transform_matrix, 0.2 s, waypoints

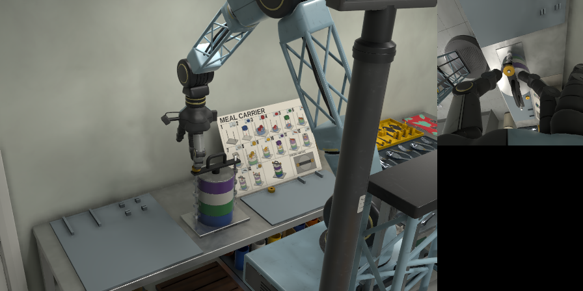R 635 77 257, -1 0 -100, 94 -34 -1, 33, tips 0 -29 176, 30 124 158, 0 27 178, -30 123 158. Base. Camera -506 774 972, 74 -51 -45, -56 -83 2
matrix: 0.341 0.940 -0.009 0.635 0.940 -0.341 -0.001 0.077 -0.004 -0.008 -1.000 0.257; gripper: 0.033; thumb: 0.000 -0.029 0.176; index: 0.030 0.124 0.158; middle: 0.000 0.027 0.178; ring: -0.030 0.123 0.158
base: 0.000 0.000 0.000

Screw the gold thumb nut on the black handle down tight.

matrix: 0.096 0.995 -0.006 0.635 0.995 -0.096 0.000 0.077 -0.001 -0.006 -1.000 0.256; gripper: 0.034; index: 0.030 0.125 0.157; ring: -0.030 0.124 0.157
